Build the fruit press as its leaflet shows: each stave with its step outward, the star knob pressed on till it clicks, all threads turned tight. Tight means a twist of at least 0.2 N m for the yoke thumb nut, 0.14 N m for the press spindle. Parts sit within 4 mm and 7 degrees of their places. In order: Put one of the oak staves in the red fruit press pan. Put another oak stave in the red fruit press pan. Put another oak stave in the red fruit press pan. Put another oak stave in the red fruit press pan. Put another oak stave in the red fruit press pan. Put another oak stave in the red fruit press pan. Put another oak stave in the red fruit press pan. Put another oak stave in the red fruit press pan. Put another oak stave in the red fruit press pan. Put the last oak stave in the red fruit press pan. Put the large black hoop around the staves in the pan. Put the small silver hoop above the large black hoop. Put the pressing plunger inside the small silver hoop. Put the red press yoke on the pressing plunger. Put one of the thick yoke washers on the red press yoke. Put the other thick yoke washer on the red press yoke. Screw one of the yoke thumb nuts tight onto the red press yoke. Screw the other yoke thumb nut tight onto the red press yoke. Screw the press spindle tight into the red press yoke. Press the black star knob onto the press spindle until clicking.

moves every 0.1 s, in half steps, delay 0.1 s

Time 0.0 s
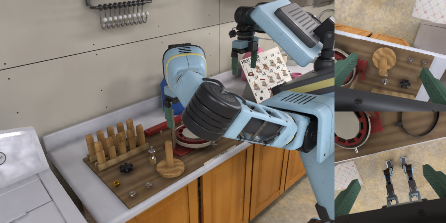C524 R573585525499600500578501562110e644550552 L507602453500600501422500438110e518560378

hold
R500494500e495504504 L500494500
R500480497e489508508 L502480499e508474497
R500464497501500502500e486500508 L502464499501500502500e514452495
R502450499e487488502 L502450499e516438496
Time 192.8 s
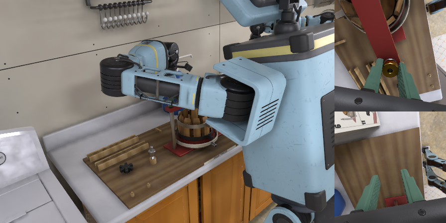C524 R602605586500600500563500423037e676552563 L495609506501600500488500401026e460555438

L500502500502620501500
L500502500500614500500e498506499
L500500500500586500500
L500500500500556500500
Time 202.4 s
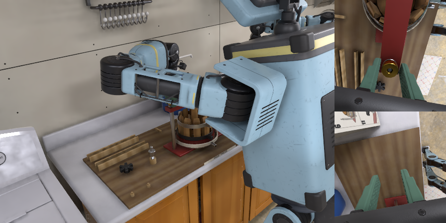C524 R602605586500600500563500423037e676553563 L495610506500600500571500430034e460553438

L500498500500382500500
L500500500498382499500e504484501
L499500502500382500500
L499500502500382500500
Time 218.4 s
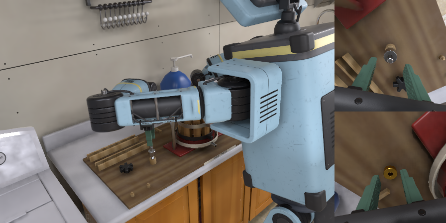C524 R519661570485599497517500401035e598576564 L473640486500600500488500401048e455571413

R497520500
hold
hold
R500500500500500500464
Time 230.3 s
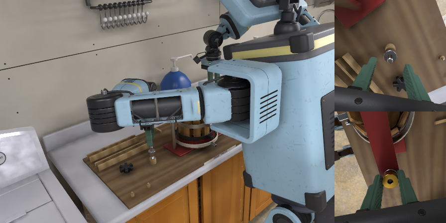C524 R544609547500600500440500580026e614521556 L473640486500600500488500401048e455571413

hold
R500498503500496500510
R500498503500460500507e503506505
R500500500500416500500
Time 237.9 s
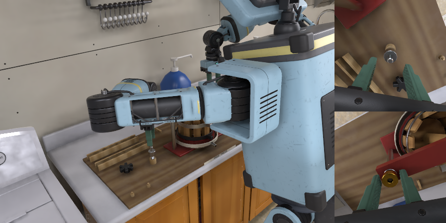C524 R544609547500600500417500445033e617532564 L473640486500600500488500401048e455571413

R498500499497384500500
R500502500498386499500e503520510
R500500500500386500500
R500500500499384502500
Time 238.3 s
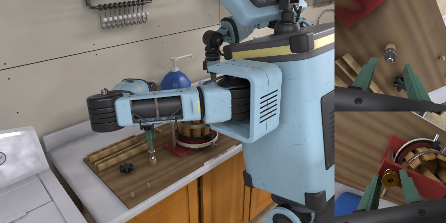C524 R544608547500600500498500400033e617537566 L473640486500600500488500401048e455571413

R501502498499384502500e503522510
R500500500499384502500
R500500500500386500500
R500500500500386500500e498514503
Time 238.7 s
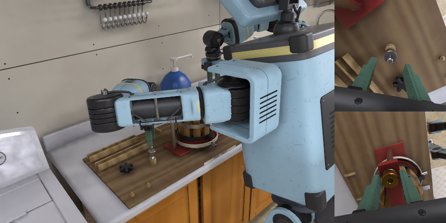C524 R544609547500600500575500434033e618542568 L473640486500600500488500401048e455571413

R498500499498384499500
R498498499498384499500
R500502500497386500500e501518506
R500500500499386502500
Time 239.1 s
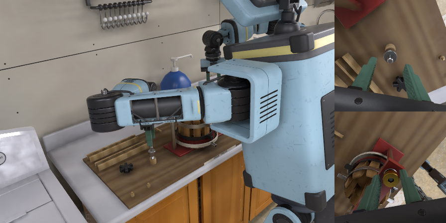C524 R544609547500600500600500503033e618545569 L473640486500600500488500401048e455571413

R500500500500384500500
R500500500500384500500e500512503
R500500500500386500500
R500500500497386500500
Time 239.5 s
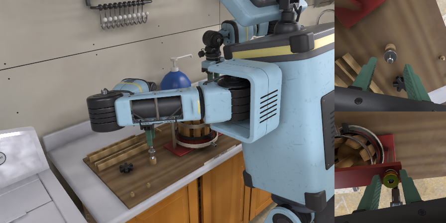C524 R544609547500600500563500577033e618548570 L473640486500600500488500401048e455571413

R500502500498392499500e500512503
R500500500500432500500
R500500500
R500502500500496500500
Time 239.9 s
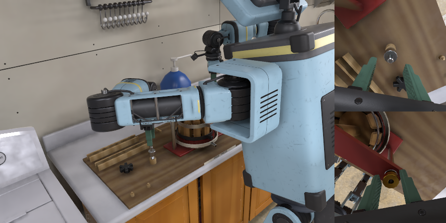C524 R544609547500600500506500600033e618550570 L473640486500600500488500401048e455571413

hold
hold
R500500500500548500490
R500500500500596500500
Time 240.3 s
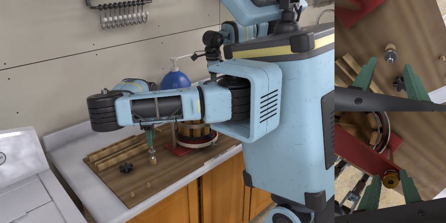C524 R544609547500600500519500598032e618550570 L473640486500600500488500401048e455571413

R500500500501614498500e500482497
R501498498501616498500
R500498497500616500500
R500498497502614501500
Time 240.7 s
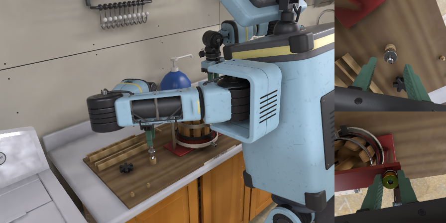C524 R544609547500600500587500550026e618547570 L473640486500600500488500401048e455571413

R500498497502614501500e498480493
R500498497500616500500
R498498496500616500500
R497498498500614500500e498480493
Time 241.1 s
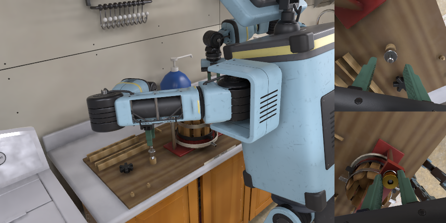C524 R544609547500600500594500467026e618544569 L473640486500600500488500401048e455571413

R497498498500614500500
R497498498501616498500
R497498498501616498500
R496498499502616501500e497476490
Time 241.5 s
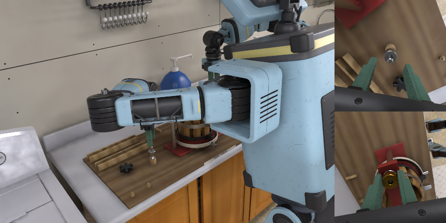C524 R544609547501600500537500407026e618540567 L473640486500600500488500401048e455571413

R496498499502614501500
R496498499502614501500
R497498500502616501500
R496498502502616501500e496472486
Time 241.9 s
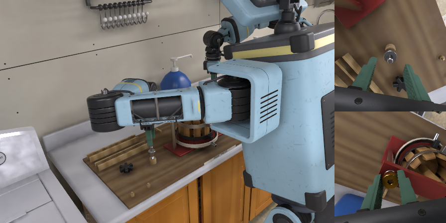C524 R544609547500600500464500407026e617537566 L473640486500600500488500401048e455571413

R496498502501616498500
R496498502501616498500
R498498503503616500500
R498498503503614500500e494470482
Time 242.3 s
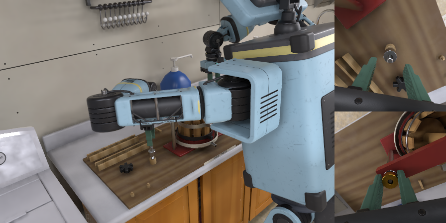C524 R544609547500600499403500477026e616530563 L473640486500600500488500401048e455571413

R498498503503614500500
R499498504503616500500
R499498504503616500500
R499498504501608498500e491466475
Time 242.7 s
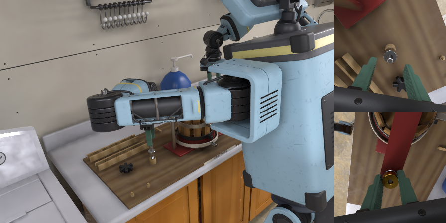C524 R544609547500600500413500550026e615526560 L473640486500600500488500401048e455571413

R499498504500568500500
hold
R500498503503504500500
hold
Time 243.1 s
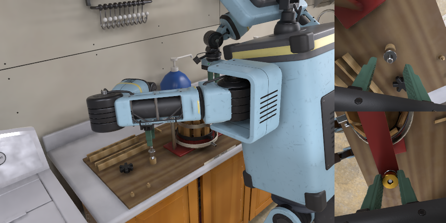C524 R544609547500600500440500580026e614521556 L473640486500600500488500401048e455571413

hold
R500498503500450500508
R500498503500402500500
R500500500497386500500
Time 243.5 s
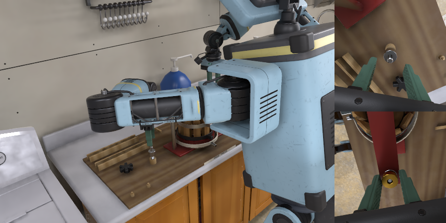C524 R544609547500600500417500555034e615524558 L473640486500600500488500401048e455571413

R500502500498386499500
R500500500500384500500e506528518
R498500499499384502500
R498500499499384502500
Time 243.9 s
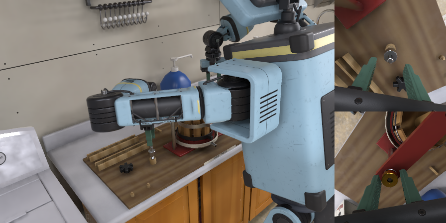C524 R544609547500600500401500483034e616529562 L473640486500600500488500401048e455571413

R500502500499384502500e503524512
R500500500500384500500
R500500500500384500500
R500500500499386502500e507520511
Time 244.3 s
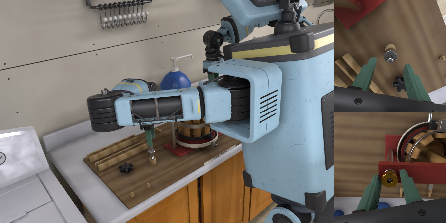C524 R544609547500600500458500409034e617536566 L473640486500600500488500401048e455571413

R500500500499386502500
R500500500500384500500
R500502500498384499500
R500500500498384499500e501516506
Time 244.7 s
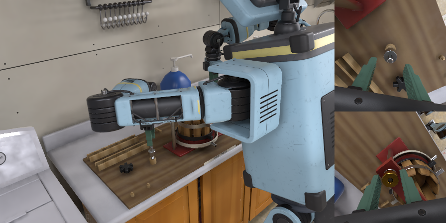C524 R544609547500600500541500409034e618541568 L473640486500600500488500401048e455571413

R500500500499386502500
R500500500499386502500
R500502500500384500500e501516506
R498500499500384500500
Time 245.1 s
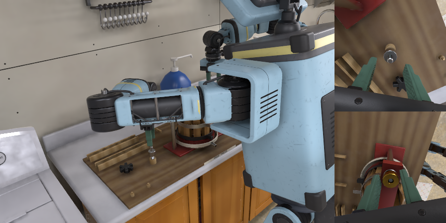C524 R544609547500600500596500472034e618544569 L473640486500600500488500401048e455571413

R498500499498384499500
R500500500498384499500e499514504
R500500500499386502500
R500498500499386502500
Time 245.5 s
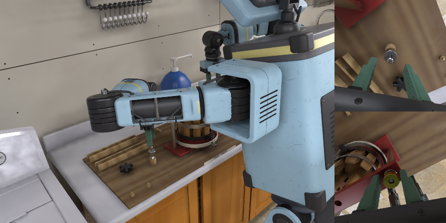C524 R544609547500600500584500554034e618548570 L473640486500600500488500401048e455571413

R500500500500384500500e500510503
R500500500500384500500
R500500500498392499500
R500500500498432499500
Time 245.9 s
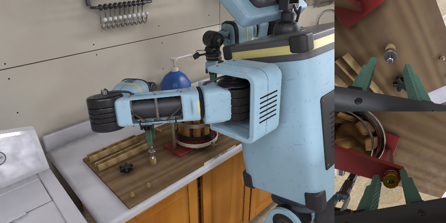C524 R544609547500600500515500599034e618551571 L473640486500600500488500401048e455571413

R500502500500476500500
hold
hold
R500500500500548500489e498488496
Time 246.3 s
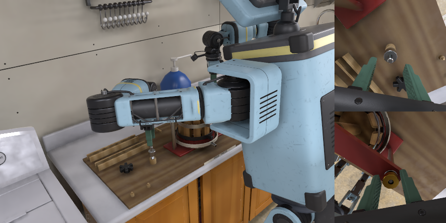C524 R544609547500600500505500600034e618551571 L473640486500600500488500401048e455571413

R500500500500596500500
R501498498500614500500
R501498498501614498500
R500498497501616498500e499480494
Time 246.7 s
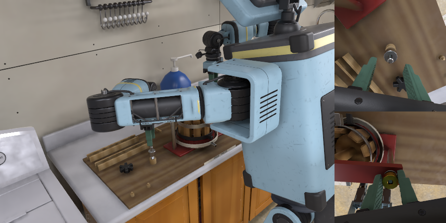C524 R544609547500600500573500568026e618549570 L473640486500600500488500401048e455571413

R500498497502610501500
R500498497502584501500
R500498497500556500500
R498498496500540500500
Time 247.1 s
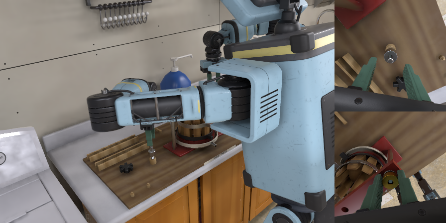C524 R544609547500600500599500515026e618546569 L473640486500600500488500401048e455571413

R498498496500538500500
R498498496500538500500
R498498496500542500500e498488496
R497498498500568500500
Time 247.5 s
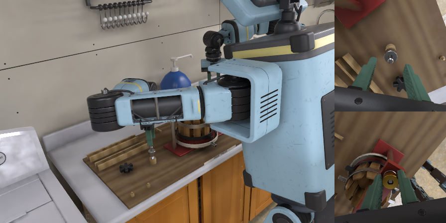C524 R544609547500600500599500486026e618546569 L473640486500600500488500401048e455571413

R497498498500598500500
R497498498500612500500e498480493
R497498498500616500500
R497498498500616500500
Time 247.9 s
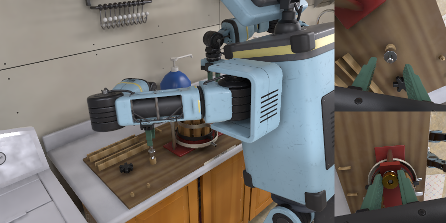C524 R544609547500600500556500417026e618541568 L473640486500600500488500401048e455571413

R496498499502616501500
R497498500503616500500e496472489
R497498500503614500500
R499498502500614500500
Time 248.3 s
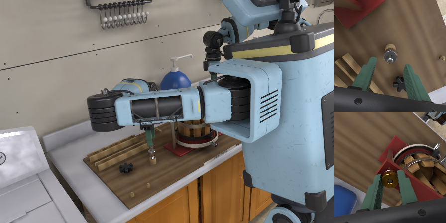C524 R544609547500600500474500403026e617537566 L473640486500600500488500401048e455571413

R499498502500616500500
R499498502503616500500e496472486
R499498502503616500500
R500498500501616498500
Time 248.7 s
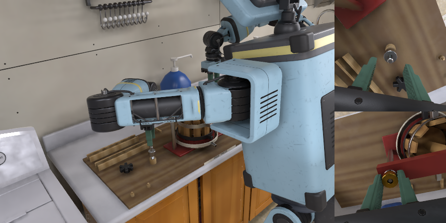C524 R544609547500600500415500447026e617533564 L473640486500600500488500401048e455571413

R500498500501616498500
R499498502501616498500e490468480
R499498502501614498500
R499498502503614500500
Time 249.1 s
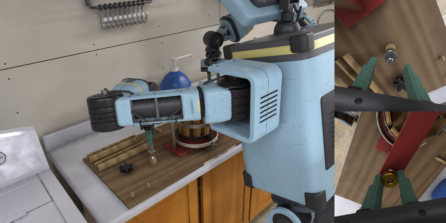C524 R544609547500600500405500530026e616528561 L473640486500600500488500401048e455571413

R499498502503608500500
R499498502500568500500
R499498502500526500500
hold
